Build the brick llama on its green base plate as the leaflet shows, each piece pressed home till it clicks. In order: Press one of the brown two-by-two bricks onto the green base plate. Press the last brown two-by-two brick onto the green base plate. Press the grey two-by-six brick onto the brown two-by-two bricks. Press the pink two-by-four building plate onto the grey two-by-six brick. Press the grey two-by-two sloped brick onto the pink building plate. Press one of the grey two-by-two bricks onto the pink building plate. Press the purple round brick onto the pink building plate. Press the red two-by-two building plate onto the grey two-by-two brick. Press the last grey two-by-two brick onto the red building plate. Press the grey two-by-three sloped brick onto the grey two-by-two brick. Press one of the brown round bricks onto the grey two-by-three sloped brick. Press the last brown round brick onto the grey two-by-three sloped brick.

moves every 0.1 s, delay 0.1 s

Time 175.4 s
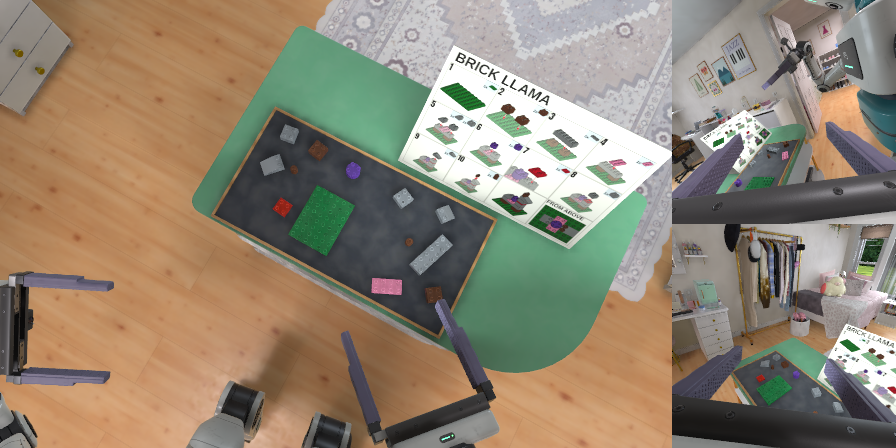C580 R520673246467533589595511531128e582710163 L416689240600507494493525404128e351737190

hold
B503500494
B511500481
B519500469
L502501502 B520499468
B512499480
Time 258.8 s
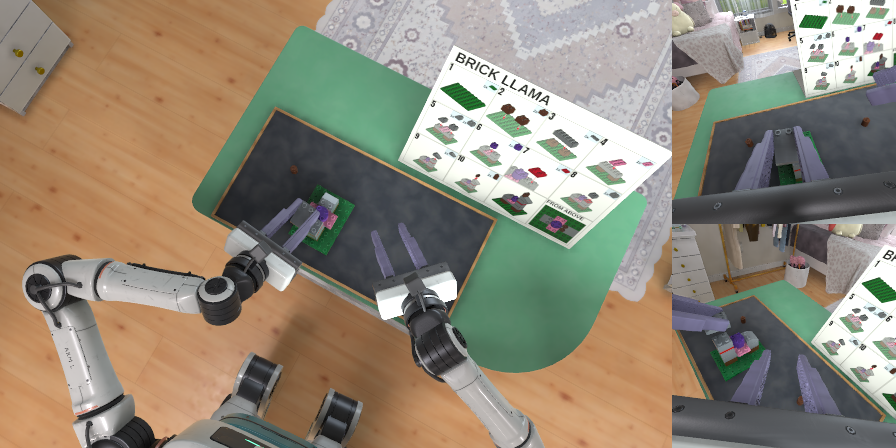C580 R524731286478562576596500528041e582721182 L488737295544557569584500446031e385712261

L505506491500495500500e516494502
L502504496500497500500e506497501
Le502498500
L500500500
hold
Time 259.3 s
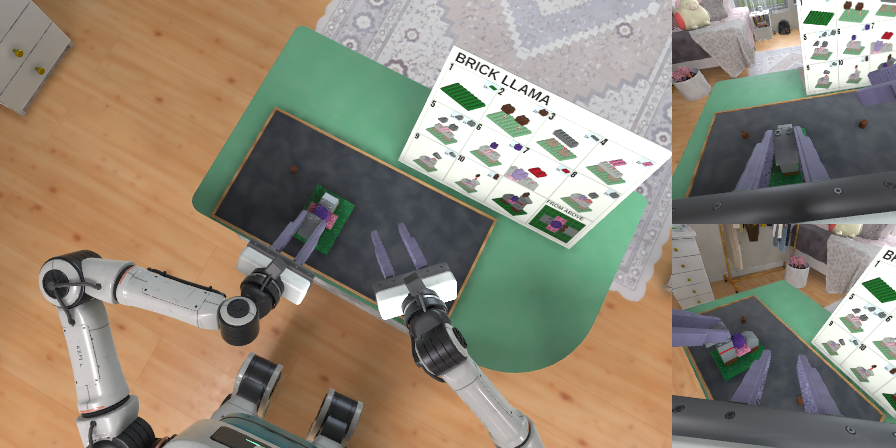C580 R524731286478562576596500528041e582722182 L489739293540557572587500451031e390710262

hold
L500504500
L500507500
L500507501
L500506500
L500507500499500500500
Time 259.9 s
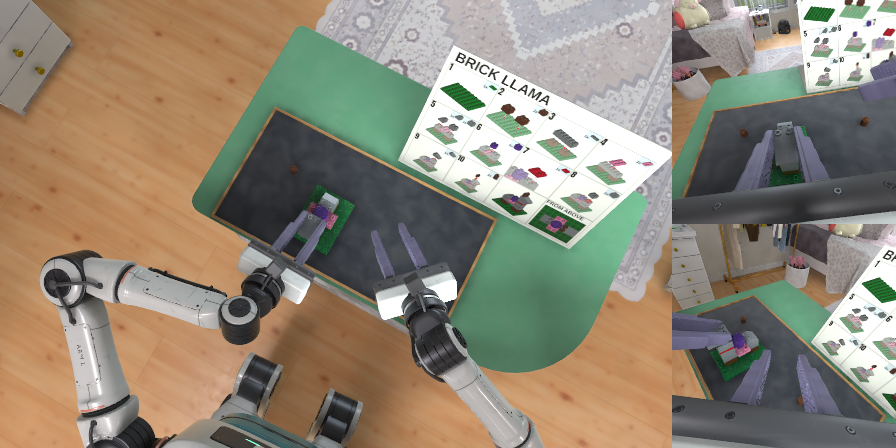C580 R524731286478562576596500528041e582722182 L489741293540557572587500451031e389711262

L500508500
L500510500498500501500
L499510500498500502500
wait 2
L500505500499500501500
L500501500499500500510
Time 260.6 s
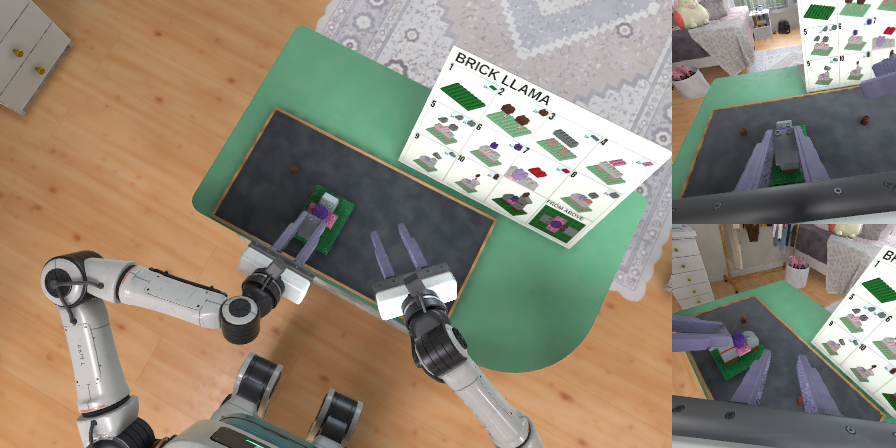C580 R524731286478562576596500528041e582722182 L489742293540557572587500451031e389712262

hold
L500501500500500500500
L500500500
hold
hold
L500495500
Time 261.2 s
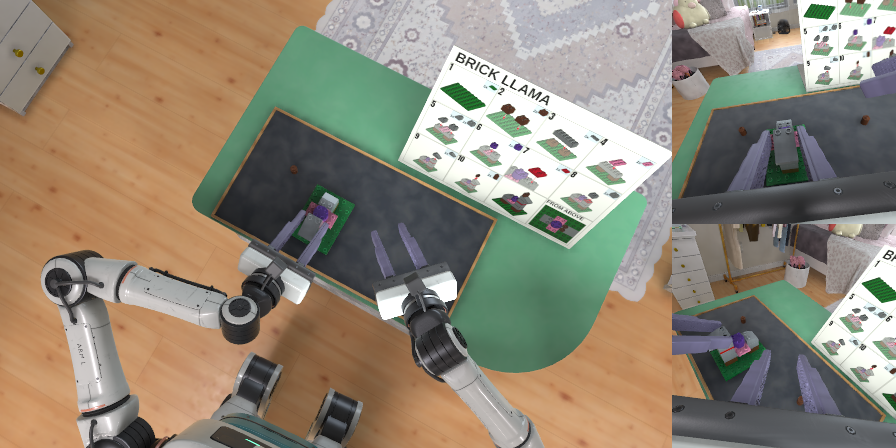C580 R524731286478562576596500528041e582722182 L489742293540557571587500451041e389712262

L500489501
L500483502500501500500
L498481505500503500500
L495486514500507500500
L492495523500512500489
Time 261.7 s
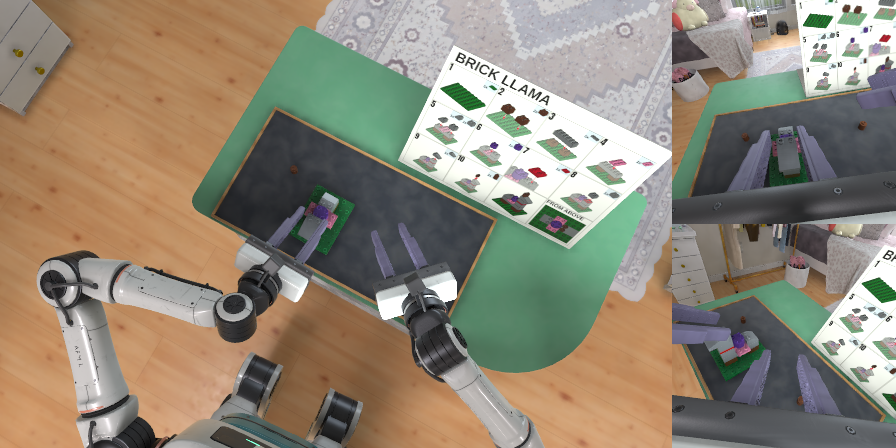C580 R524731286478562576596500528041e582722182 L489736294542557571586500449041e388710261

L490504530500515500500
L489509533500517500500e467516490
L489514535500518500500
L488518535500518500500
L488523535501518500500
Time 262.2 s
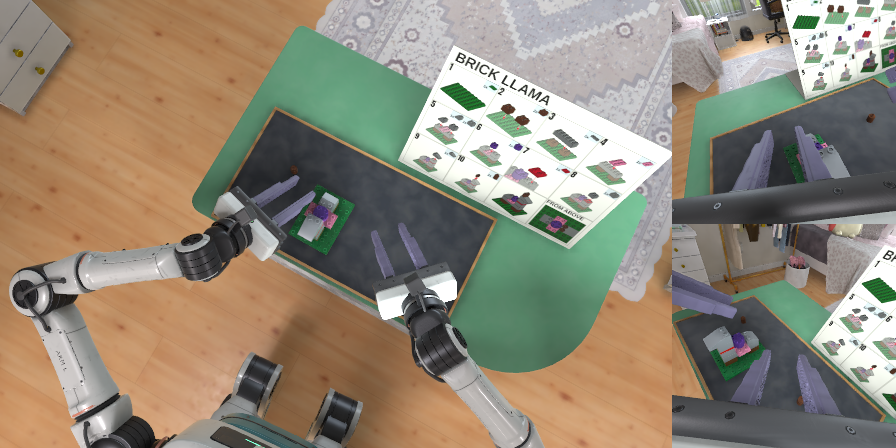C580 R524730286478562576596500528041e582722182 L484738310560558556568499427030e372718257

L488527533501517500500
L491529526501514500500
L494528517501510500500
L497522508501505500500
L499515503
